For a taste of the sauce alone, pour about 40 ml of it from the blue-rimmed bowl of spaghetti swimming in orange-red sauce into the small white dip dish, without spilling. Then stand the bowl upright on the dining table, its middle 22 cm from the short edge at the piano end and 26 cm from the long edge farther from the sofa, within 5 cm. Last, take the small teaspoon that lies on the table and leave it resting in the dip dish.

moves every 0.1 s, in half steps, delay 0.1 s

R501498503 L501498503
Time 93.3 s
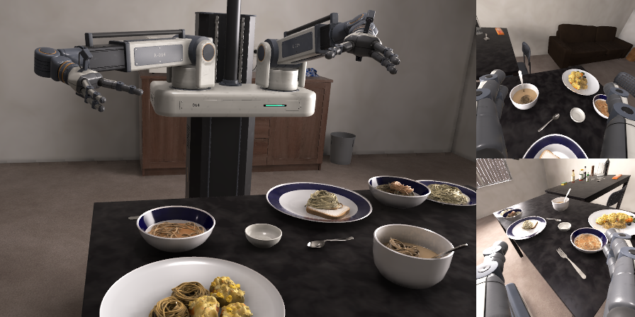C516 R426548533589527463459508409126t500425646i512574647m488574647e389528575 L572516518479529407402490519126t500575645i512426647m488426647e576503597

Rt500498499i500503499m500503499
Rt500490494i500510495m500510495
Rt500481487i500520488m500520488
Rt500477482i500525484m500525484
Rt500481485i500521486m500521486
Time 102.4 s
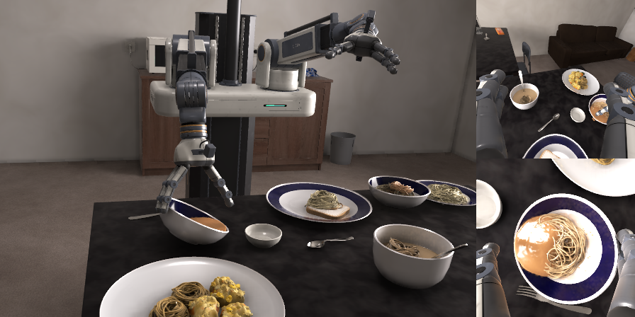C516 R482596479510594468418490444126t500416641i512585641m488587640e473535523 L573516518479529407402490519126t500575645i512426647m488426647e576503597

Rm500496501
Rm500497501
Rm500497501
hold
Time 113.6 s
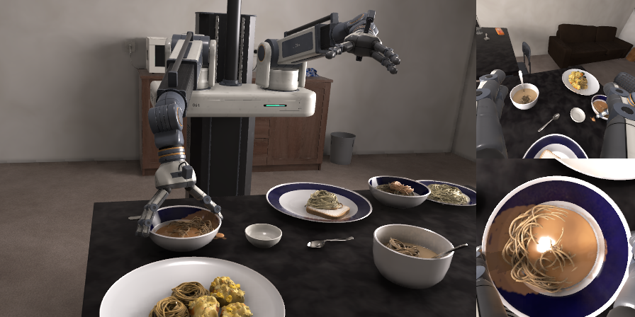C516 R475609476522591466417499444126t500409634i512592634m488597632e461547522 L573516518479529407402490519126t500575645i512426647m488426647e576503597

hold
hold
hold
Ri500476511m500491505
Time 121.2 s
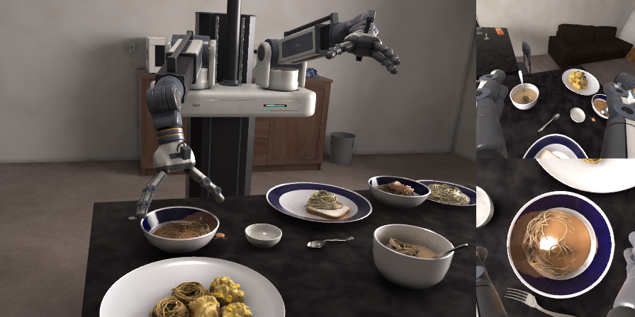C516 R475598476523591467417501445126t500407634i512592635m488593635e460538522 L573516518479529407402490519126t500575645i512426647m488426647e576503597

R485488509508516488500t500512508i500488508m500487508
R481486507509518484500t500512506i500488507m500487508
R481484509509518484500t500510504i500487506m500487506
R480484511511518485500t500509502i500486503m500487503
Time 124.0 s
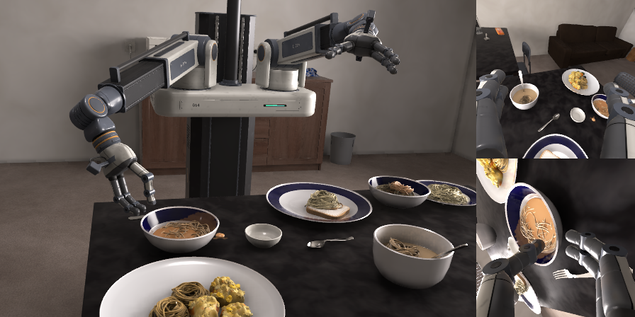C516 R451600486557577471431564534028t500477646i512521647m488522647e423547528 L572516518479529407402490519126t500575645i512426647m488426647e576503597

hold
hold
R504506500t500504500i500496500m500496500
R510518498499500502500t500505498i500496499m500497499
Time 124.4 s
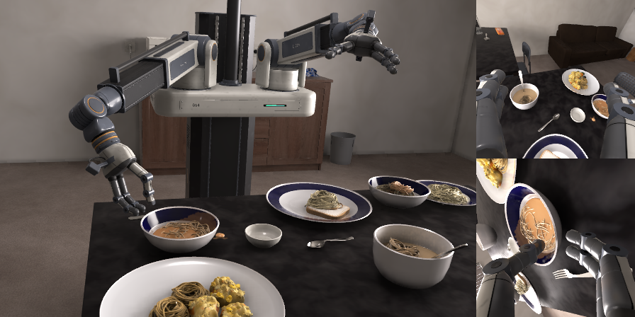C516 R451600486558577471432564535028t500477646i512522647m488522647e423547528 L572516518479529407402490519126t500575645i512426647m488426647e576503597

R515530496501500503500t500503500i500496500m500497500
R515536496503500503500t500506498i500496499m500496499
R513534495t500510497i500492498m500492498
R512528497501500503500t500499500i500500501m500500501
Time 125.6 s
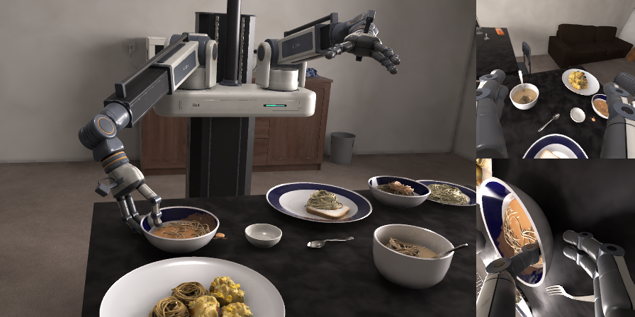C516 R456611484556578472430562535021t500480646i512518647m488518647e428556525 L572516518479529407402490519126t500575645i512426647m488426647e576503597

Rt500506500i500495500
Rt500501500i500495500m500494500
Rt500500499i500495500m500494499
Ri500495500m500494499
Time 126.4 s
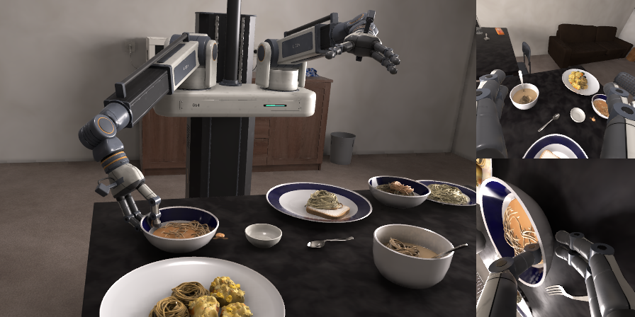C516 R456611484555578472430562535006t500484646i512508647m488506647e428556525 L572516518479529407402490519126t500575645i512426647m488426647e576503597

Rt500515494i500491495m500492495
Rt500522489i500486492m500486493
Ri500487493m500487493
Rt500520490i500487494m500486493
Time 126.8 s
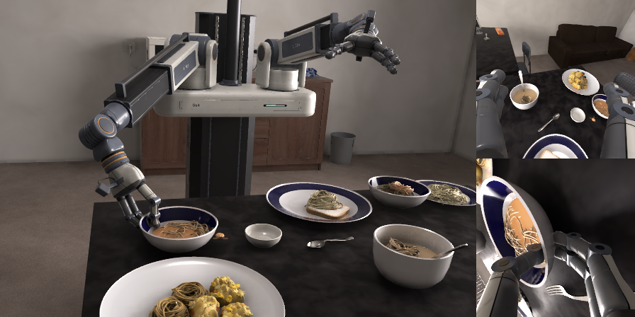C516 R456611484555578472430562535000t500488644i512503644m488503645e428556525 L573516518479529407402490519126t500575645i512426647m488426647e576503597

Rm500486493
R499496502
hold
hold
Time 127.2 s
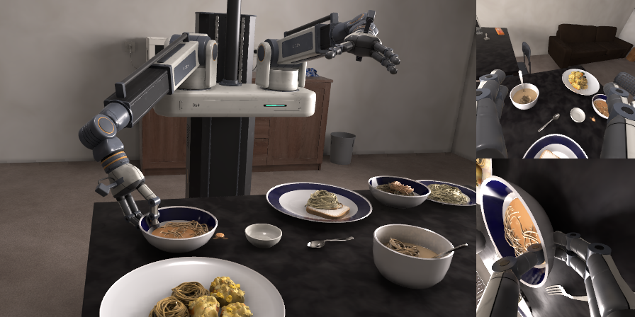C516 R456611484555579472430562535000t500489644i512503645m488503644e428556525 L573516518479529407402490519126t500575645i512426647m488426647e576503597

hold
hold
hold
R501494503
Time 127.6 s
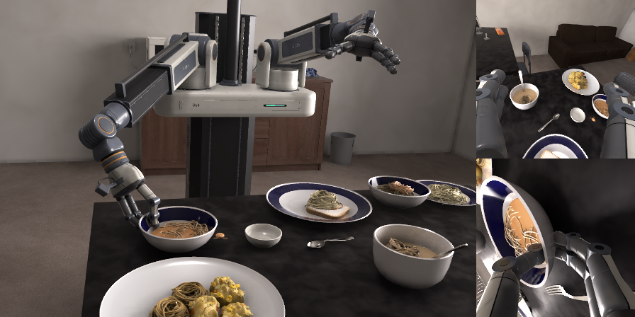C516 R456611484555579472430562535000t500489644i512503645m488503645e428556525 L572516518479529407402490519126t500575645i512426647m488426647e576503597

R499490502497500497500
R499486502496500494500
R499484502496500494500
R501480503496500494500
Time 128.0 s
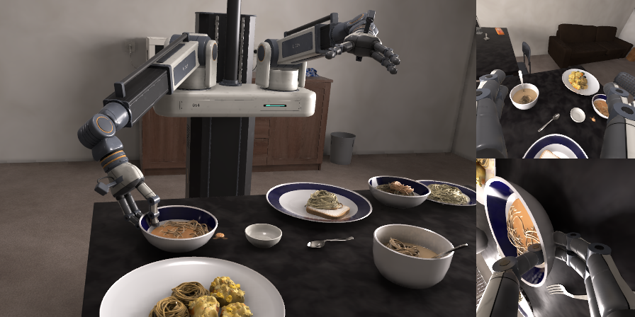C516 R456610484557577471431564535000t500489644i512503645m488503645e427556526 L572516518479529407402490519126t500575645i512426647m488426647e576503597

R501478503496500494500
R498480504496500494500
R498482504
hold
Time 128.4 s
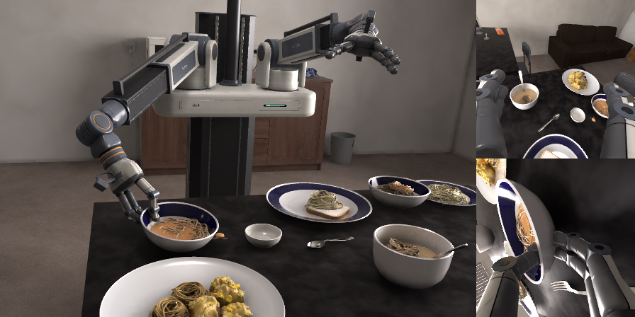C516 R456607484559575470433567533000t500488645i512503645m488503645e426555527 L572516518479529407402490519126t500575645i512426647m488426647e576503597

R499492502499500497500
R499494502
hold
hold
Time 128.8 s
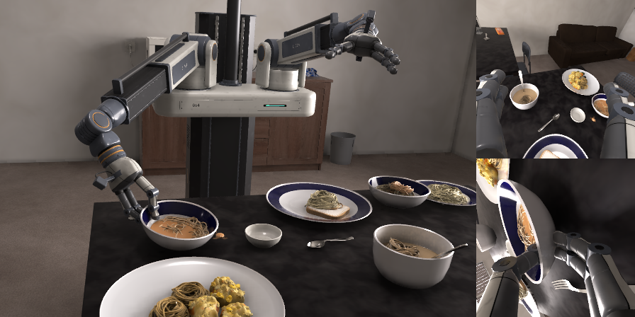C516 R456607484560574470434567533000t500488645i512503645m488503645e425554527 L572516518479529407402490519126t500575645i512426647m488426647e576503597

hold
R503488503
R505480504
R509466509
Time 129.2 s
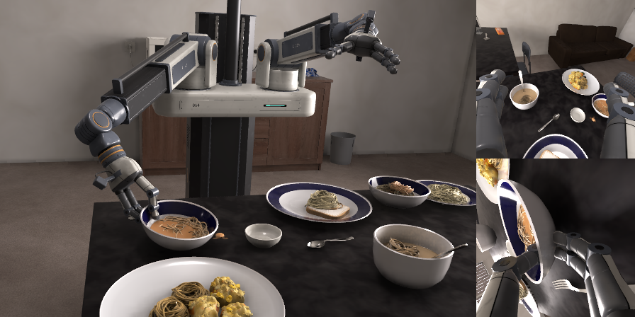C516 R456606484560574470434567533000t500488645i512503645m488503645e426554527 L572516518479529407402490519126t500575645i512426647m488426647e576503597

R517456512500500500500
R530454520501500503500
R541458525502500505500
R550468530504500506500
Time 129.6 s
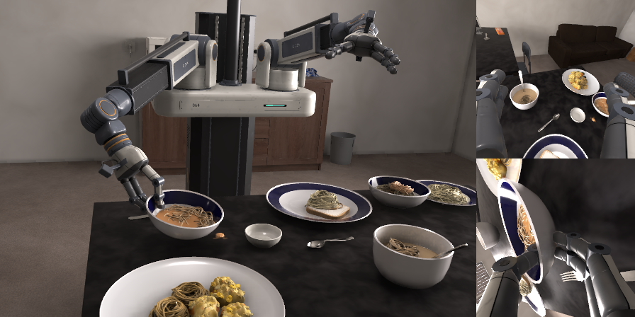C516 R459599486558576470432565534000t500488645i512503645m488503645e430547529 L572516518479529407402490519126t500575645i512426647m488426647e576503597

R556472532505500509500
R557478535505500509500
R557478535505500509500
R552480530505500509500
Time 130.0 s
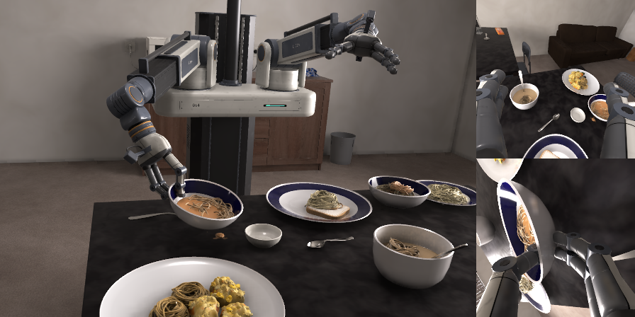C516 R470595493552581474428559537000t500488645i512503645m488503645e442540534 L572516518479529407402490519126t500575645i512426647m488426647e576503597

R547482528504498506500
R538484524502498505500
R529486518501500503500
R521488512502500501500
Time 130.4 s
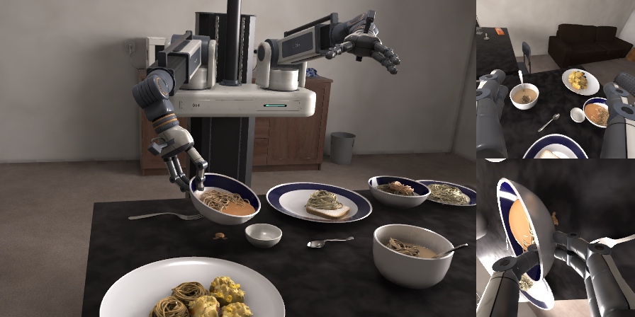C516 R480592498547585477424552538000t500488645i512503645m488503645e453536538 L573516518479529407402490519126t500575645i512426647m488426647e576503597

R511490509500500500500
R506492507
hold
hold
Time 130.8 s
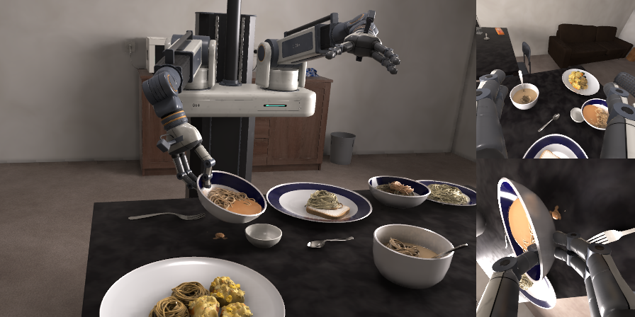C516 R483591500545587477423550539000t500488645i512503645m488503645e456535539 L573516518479529407402490519126t500575645i512426647m488426647e576503597

R499494502
hold
hold
hold
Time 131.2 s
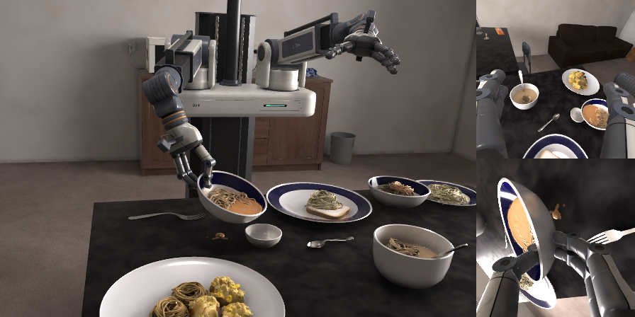C516 R483591500545587478423550539000t500488645i512503645m488503645e457535539 L573516518479529407402490519126t500575645i512426647m488426647e576503597

hold
hold
hold
hold
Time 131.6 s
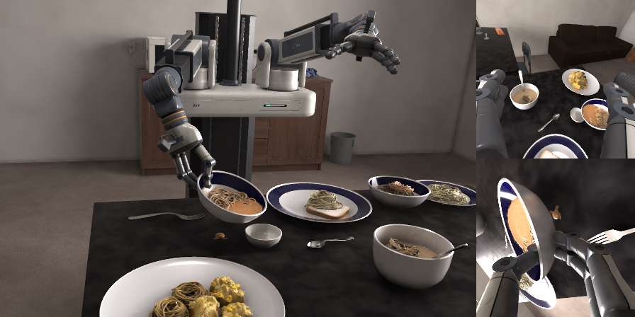C516 R483591500545587478423550539000t500488645i512503645m488503645e457535539 L573516518479529407402490519126t500575645i512426647m488426647e576503597

hold
hold
hold
hold
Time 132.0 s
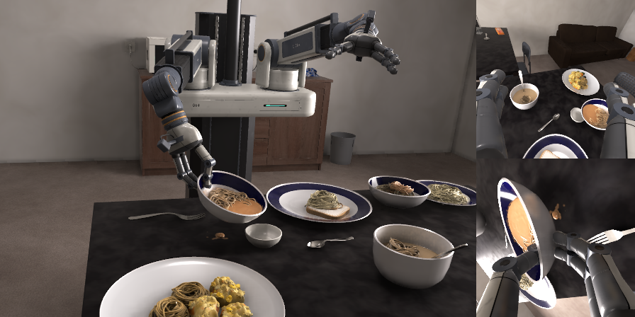C516 R483591500545587478423550539000t500488645i512503645m488503645e457535539 L573516518479529407402490519126t500575645i512426647m488426647e576503597

hold
hold
hold
hold
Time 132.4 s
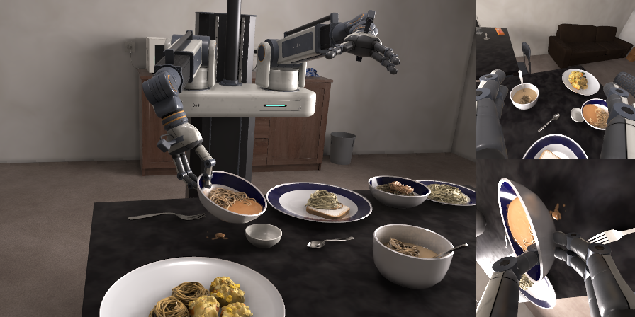C516 R483591500545587478423550539000t500488645i512503645m488503645e457535539 L573516518479529407402490519126t500575645i512426647m488426647e576503597

R504492502501500503500
R509490500502500505500
R509488500504500506500
R506486501504500506500
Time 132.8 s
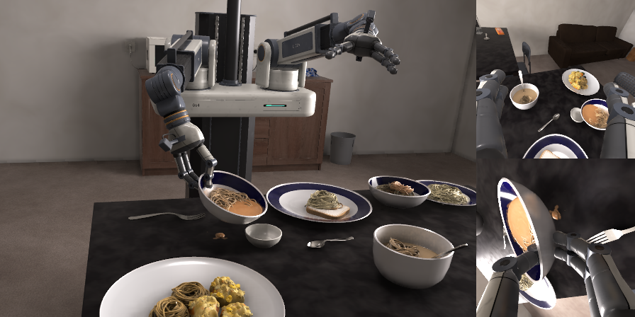C516 R484591500542588479421547539000t500488645i512503645m488503645e458534538 L573516518479529407402490519126t500575645i512426647m488426647e576503597

R504484500503500508500
R504484500503500508500
R504484500504500506500
R504484500504500506500
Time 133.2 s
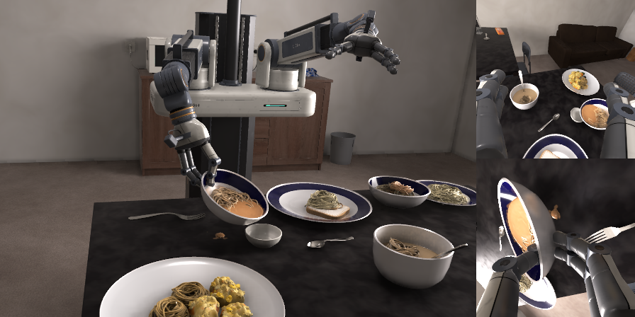C516 R485589499536592482418540541000t500488645i512503645m488503645e462530536 L573516518479529407402490519126t500575645i512426647m488426647e576503597

R504486500502500505500
R504486502502500505500
R502488501503500503500
R502488501501500503500
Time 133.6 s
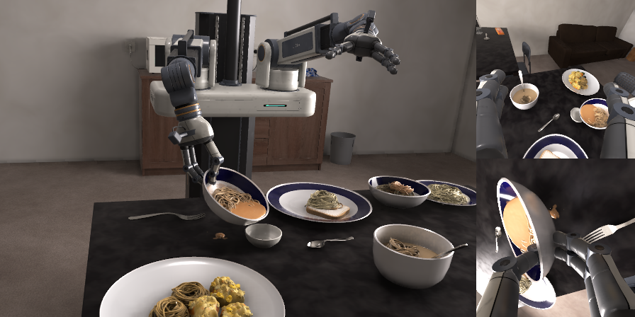C516 R486587499531594485416534542000t500488645i512503645m488503645e466528534 L573516518479529407402490519126t500575645i512426647m488426647e576503597

R502490501501500503500
R504490502501500503500
R504490502501500503500
R502490501
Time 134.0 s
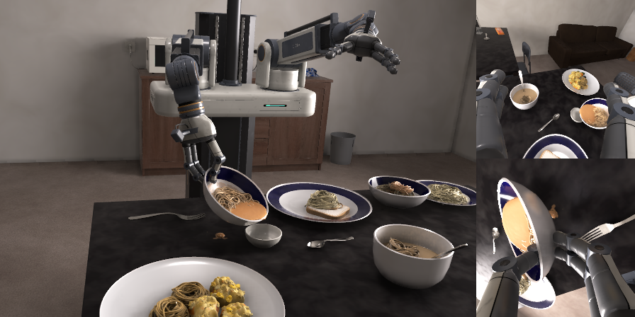C516 R487586499527595487415530543000t500488645i512503645m488503645e468526532 L573516518479529407402490519126t500575645i512426647m488426647e576503597

R502490501500500500500t500521488i500488494
R502490501500500500500
R501490503500500500500
R499492502
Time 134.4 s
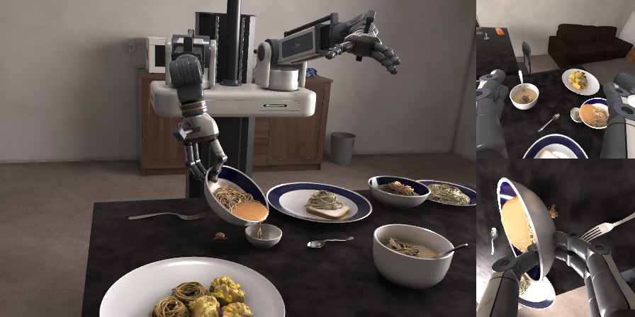C516 R487586498525596488414528543000t500488645i512503645m488503645e470525531 L573516518479529407402490519126t500575645i512426647m488426647e576503597

hold
hold
hold
hold
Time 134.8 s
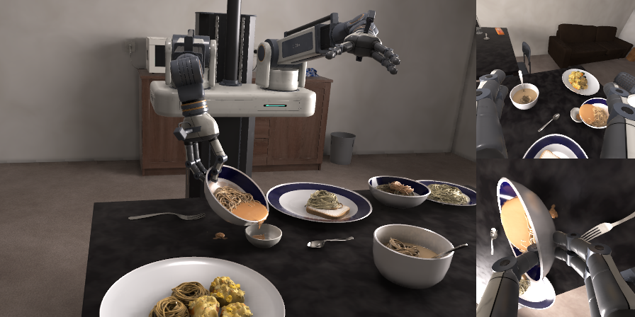C516 R487586498524596488414527543000t500488645i512503645m488503645e470525531 L573516518479529407402490519126t500575645i512426647m488426647e576503597

hold
hold
hold
hold
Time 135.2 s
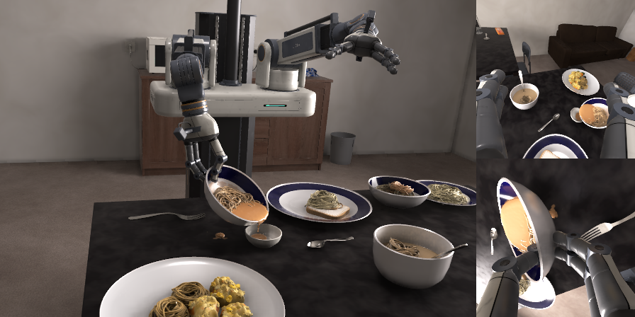C516 R487586498524596488414527543000t500488645i512503645m488503645e470525531 L573516518479529407402490519126t500575645i512426647m488426647e576503597

hold
hold
hold
hold
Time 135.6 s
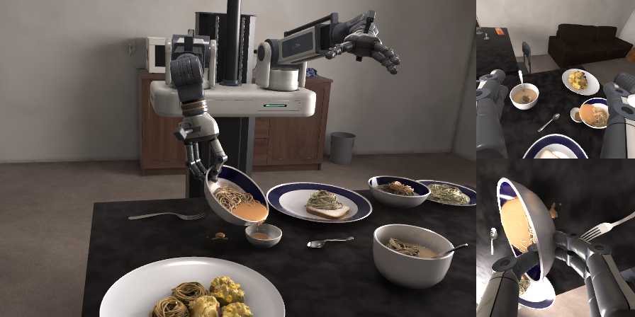C516 R487586498524596488414527543000t500488645i512503645m488503645e470525531 L573516518479529407402490519126t500575645i512426647m488426647e576503597

hold
hold
hold
hold
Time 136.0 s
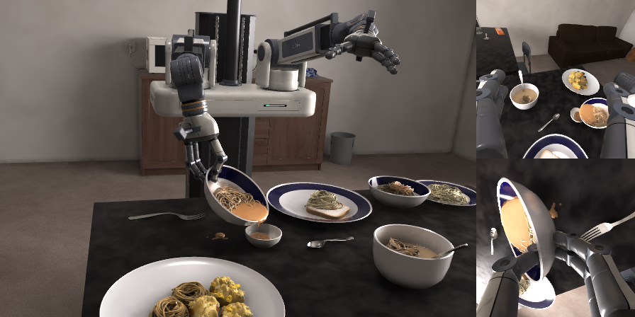C516 R487586498524596488414527543000t500488645i512503645m488503645e470525531 L573516518479529407402490519126t500575645i512426647m488426647e576503597

hold
hold
hold
hold
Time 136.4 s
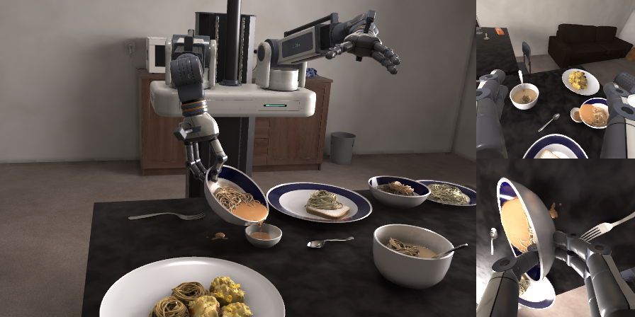C516 R487586498524596488414527543000t500488645i512503645m488503645e470525531 L573516518479529407402490519126t500575645i512426647m488426647e576503597

hold
hold
hold
hold
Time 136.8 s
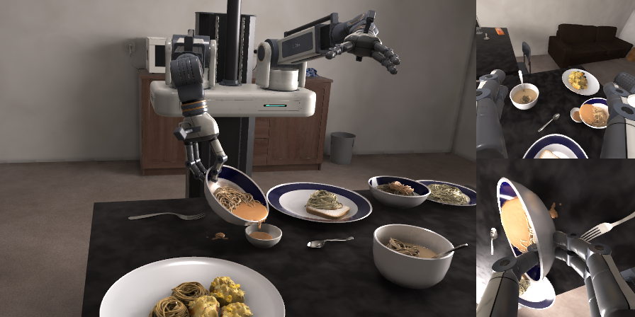C516 R487586498524596488414527543000t500488645i512503645m488503645e470525531 L573516518479529407402490519126t500575645i512426647m488426647e576503597

hold
hold
hold
hold
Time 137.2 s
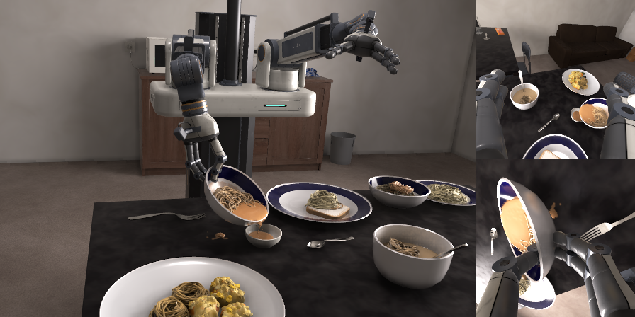C516 R487586498524596488414527543000t500488645i512503645m488503645e470525531 L573516518479529407402490519126t500575645i512426647m488426647e576503597

hold
hold
hold
hold
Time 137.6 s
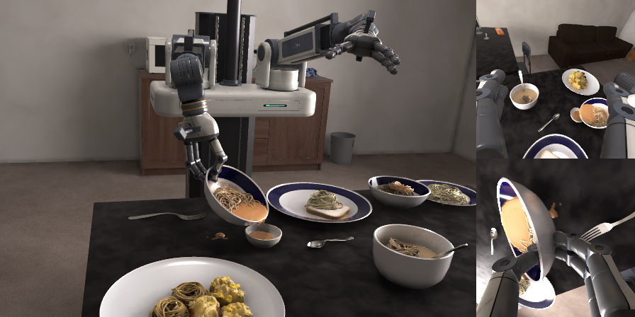C516 R487586498524596488414527543000t500488645i512503645m488503645e470525531 L573516518479529407402490519126t500575645i512426647m488426647e576503597

hold
hold
hold
hold
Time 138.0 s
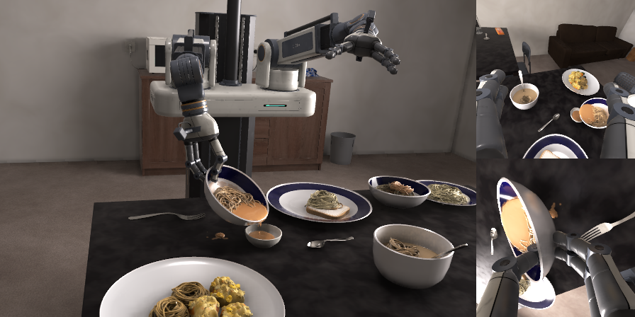C516 R487586498524596488414527543000t500488645i512503645m488503645e470525531 L573516518479529407402490519126t500575645i512426647m488426647e576503597

hold
hold
hold
hold
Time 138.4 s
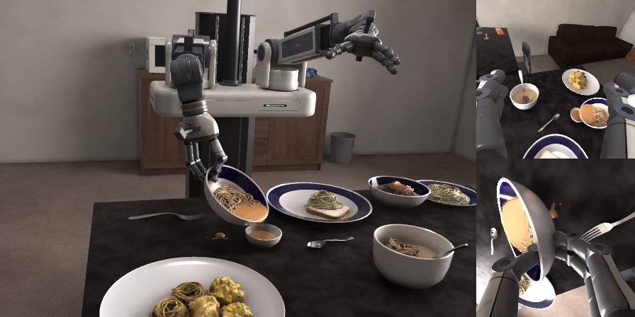C516 R487586498524596488414527543000t500488645i512503645m488503645e470525531 L573516518479529407402490519126t500575645i512426647m488426647e576503597

hold
R501492503500500500500
hold
R502490501499500502500
